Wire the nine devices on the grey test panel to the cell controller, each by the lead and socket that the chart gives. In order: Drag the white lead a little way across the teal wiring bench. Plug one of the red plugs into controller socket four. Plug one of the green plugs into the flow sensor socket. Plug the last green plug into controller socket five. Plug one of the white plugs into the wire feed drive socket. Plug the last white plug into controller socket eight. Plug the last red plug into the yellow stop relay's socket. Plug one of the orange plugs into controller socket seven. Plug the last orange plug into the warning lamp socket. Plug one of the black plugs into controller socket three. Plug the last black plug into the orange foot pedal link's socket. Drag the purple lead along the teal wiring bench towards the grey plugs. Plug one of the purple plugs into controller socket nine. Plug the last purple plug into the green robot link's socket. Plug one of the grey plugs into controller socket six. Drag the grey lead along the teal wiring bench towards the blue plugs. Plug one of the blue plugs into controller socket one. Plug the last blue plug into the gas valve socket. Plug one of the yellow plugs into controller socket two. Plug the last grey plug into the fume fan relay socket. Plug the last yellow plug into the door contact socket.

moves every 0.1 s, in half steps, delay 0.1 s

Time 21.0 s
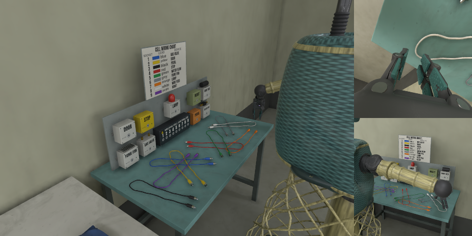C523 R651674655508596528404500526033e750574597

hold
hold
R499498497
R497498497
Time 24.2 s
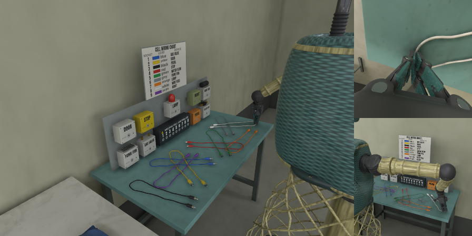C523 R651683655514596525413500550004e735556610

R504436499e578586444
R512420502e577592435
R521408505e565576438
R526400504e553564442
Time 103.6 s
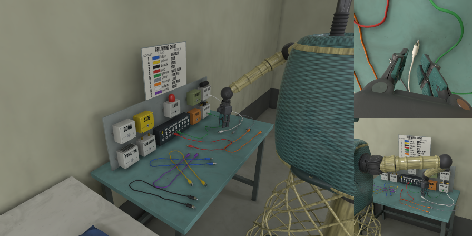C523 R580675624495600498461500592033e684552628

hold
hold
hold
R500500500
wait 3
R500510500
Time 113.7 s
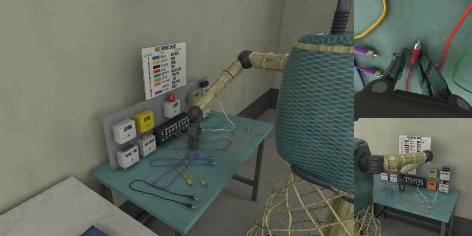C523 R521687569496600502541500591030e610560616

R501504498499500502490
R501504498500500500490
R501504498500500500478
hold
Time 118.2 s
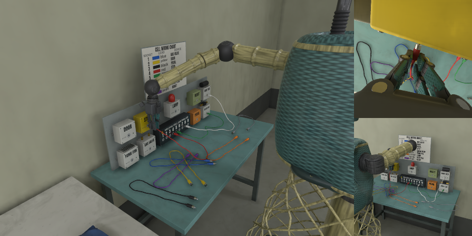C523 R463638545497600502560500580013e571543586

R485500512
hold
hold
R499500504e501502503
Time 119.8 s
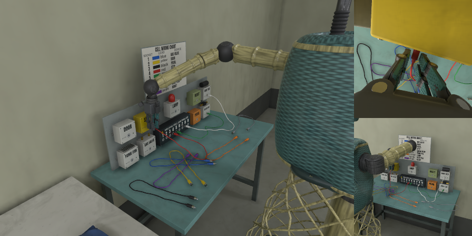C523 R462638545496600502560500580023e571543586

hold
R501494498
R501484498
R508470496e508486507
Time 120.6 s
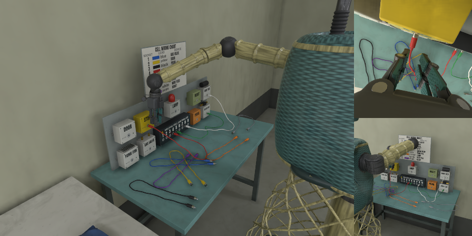C523 R469629545496600503560500580028e575537589

R625498500501508498500e579470560
R629508505500514500504e583476560
R626518515498524499500e585482556
R625528525499534497500e582490551
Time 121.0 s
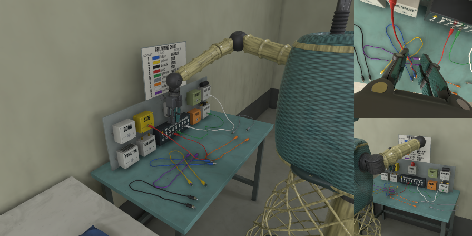C523 R496630545495600504566501575031e592531602

R619532534501542498500e585496550
R618538538501546498500e582502544
R618540540501546498500e587506544
R618538540501546498500e588508540
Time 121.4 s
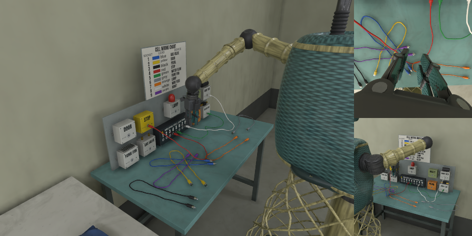C523 R521637553496600505586501552031e610529613

R616538537501546498500e592512539
R616538537501548498500e595516536
R616538539501548498500e595518530
R616538539503546499500e600522527
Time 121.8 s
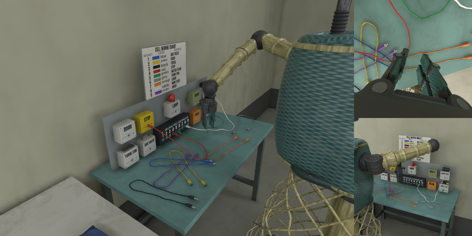C523 R546645561498600506598501519031e630532621

R616538537503546499500e606526525
R616538537501546498500e611528521
R616538539501546496500e613532515
R614540538503546497500e617536510
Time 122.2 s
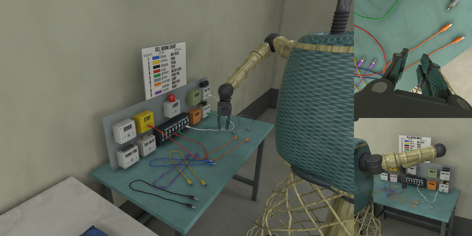C523 R571654570500600507599501484031e654537627

R612544536503544499500
R609550534501540498500
R599556531501536498500
R584556526501530498500
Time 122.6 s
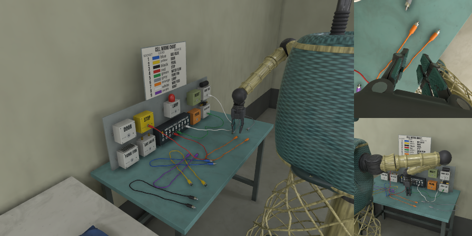C523 R598666579504600507587500451031e685547627

R566548522503522499500
R545536515503516499500e543526491
R529524508501510498500
R516514503
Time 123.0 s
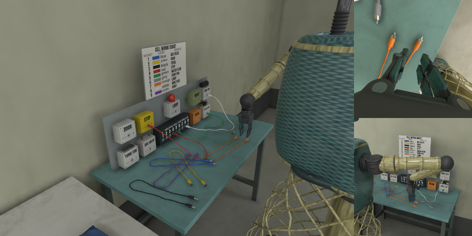C523 R608674583505600508581500441031e695552626

hold
R500500500
hold
hold
R497510501500504500500
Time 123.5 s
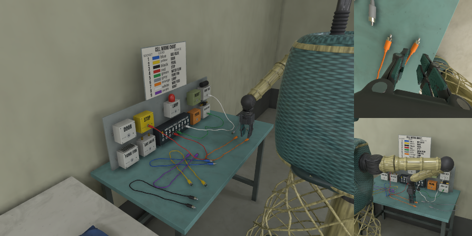C523 R610675583506600507580500440031e697553625

R497524503
R498540506500504500500
R499548504500504500500
R499542502
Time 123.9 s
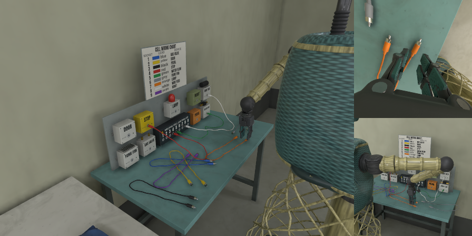C523 R609680584506600507579500438031e694554626

R498530499
R500514500502502501500
hold
R501502498500500500500
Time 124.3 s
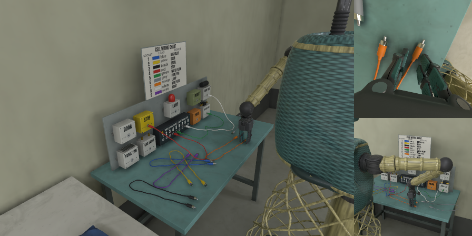C523 R609687585506600508578500437031e690557627

hold
R500502500500500500468
hold
hold
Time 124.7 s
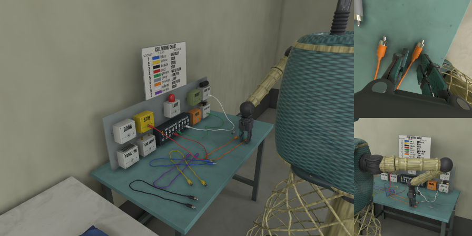C523 R609687585505600508577501437031e690557627

hold
hold
R501500498
hold
hold
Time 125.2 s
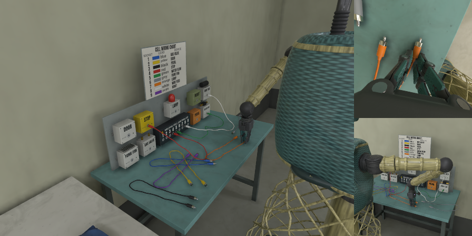C523 R609687585506600508577501437014e690557627

hold
R500490500
R498478499
R494458500500496500500
R487440502501490498500e524478498
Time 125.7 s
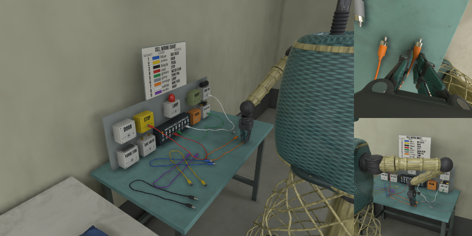C523 R609685585506600508578500437014e691556627

R468424506501474498500
R447416514500458500500
R427418518500446500500
R417424521501438498500
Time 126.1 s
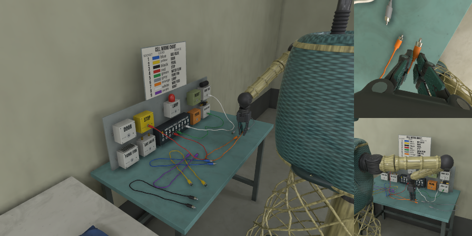C523 R603670586504600509588501452014e693549626

R410442523501434498500e437458506
R403460524500434500500
R399482525500436500500
R392498527499436502500
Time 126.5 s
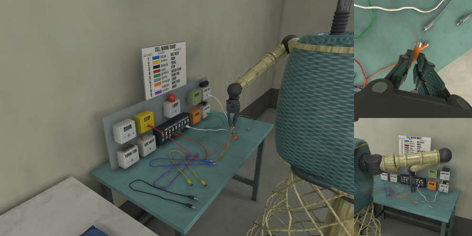C523 R584657591501600510600499498014e679540627

R387510528499434502500e407490500
R387516529501434503500e404502497
R387522529501436503500e405508495
R386524531501438504500e408508490
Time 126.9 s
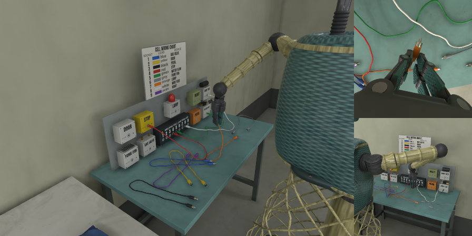C523 R560658597497600509589499545014e658536627

R392532531501448503500e417518489
R401536532501460503500e422528488
R411542531501472503500e428534488
R424546531501484503500e435536487
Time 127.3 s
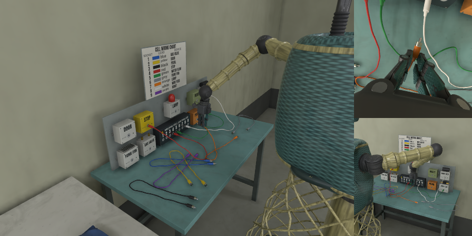C523 R534665604493600506563500578014e634542624

R437546530e443540487
R449540525e455538489
R465530518
R482522511
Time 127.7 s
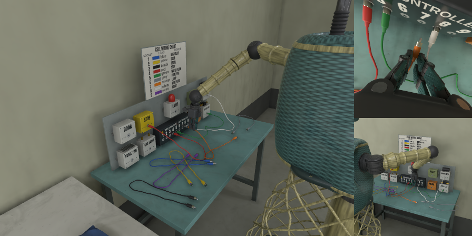C523 R522673610492599506559500581014e625548622

R492508506
R500502500500500500500
hold
hold
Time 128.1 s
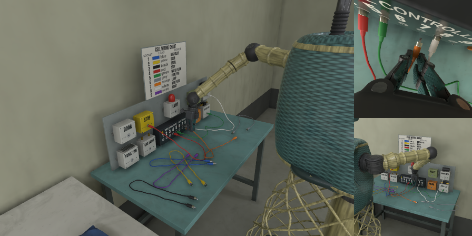C523 R519676611492599506559500580014e622550621

R493498502
R484498503498498499500
R481498506
R485500508
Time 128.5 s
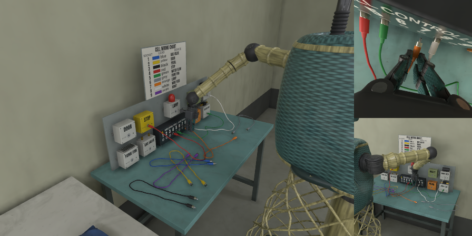C523 R517676611492599506559500581014e621551620

R489500509
R489498509
R486498510
R485500512
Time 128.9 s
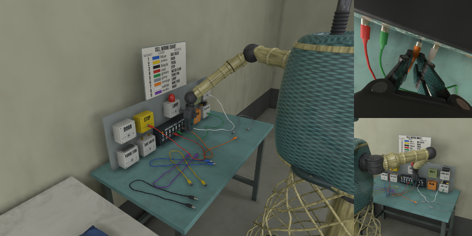C523 R515676613492600505558501581014e619552619

R488500511502500501500
hold
R499500502
R503500499
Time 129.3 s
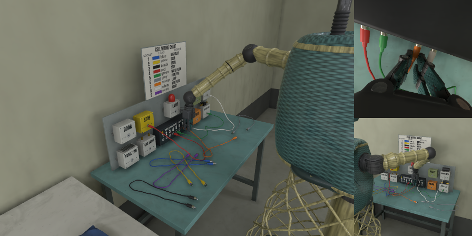C523 R514676614493600505559500581014e618552619

R505498497
Re508502503
R503498497
hold
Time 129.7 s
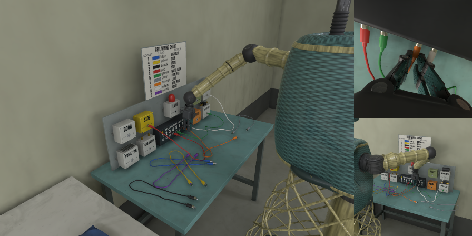C523 R514676614492600505558500581014e618551619

R503498497501500498510
R503498497500500500509
hold
hold
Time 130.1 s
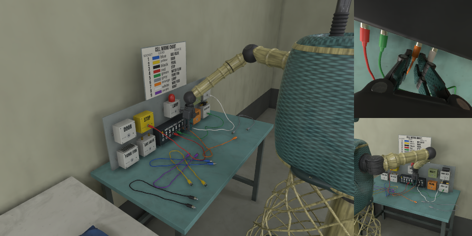C523 R514676613492600505558500581023e619552619

hold
hold
hold
R501490498
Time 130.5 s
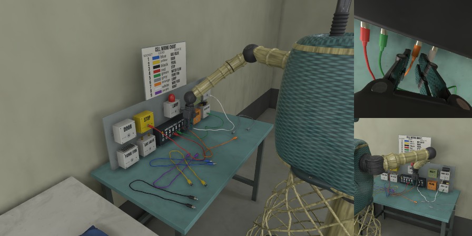C523 R514676613492600505558500581023e619552619

R503480499
R510462495
R525450489500500500505e533464509
R556454483e556466517
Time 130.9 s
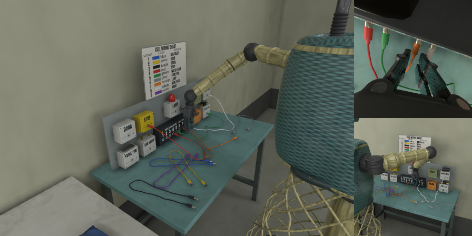C523 R515672613492600505558500581023e621549620

R591468476501502498506e577470522
R609476469501510498500e590470522
R613480466498520499500e591472518
R603486469498538499500e584476513
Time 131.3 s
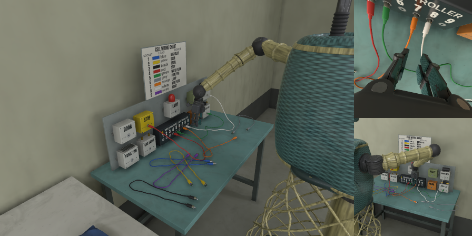C523 R532664608492599506561500579030e636541624

R591494474499556497500e566488510
R577498477497564495500e552498507
R567500482497566497503e547500505
R565500484499566497500e545502505
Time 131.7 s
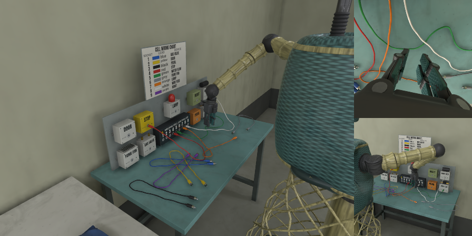C523 R552662603495600508585500553030e651538627

R563500481499564497500e543504504
R563502481497564497500e549506504
R563504481496564499500e552510503
R565512482498564499500e550514502
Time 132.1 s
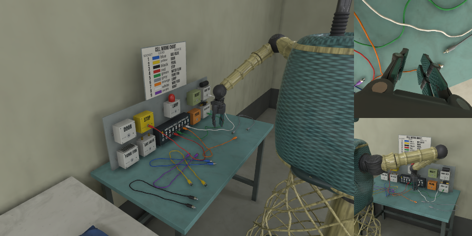C523 R568662599500600507600500500033e665540628

R568522481498564499500e548520501
R566534478498560499500e546528501
R561542481498556499500e546534501
R554542484500548500500e536534499
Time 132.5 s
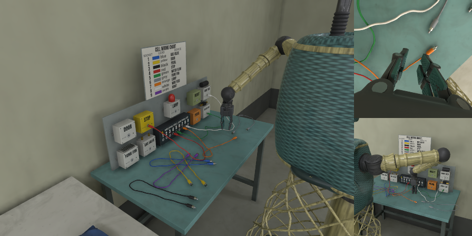C523 R580667595502600506592500460033e673543628

R545536486500538500500e530526499
R531526489500526500500e517516499
R517516493500516500500e511512499
R508508496e503508499
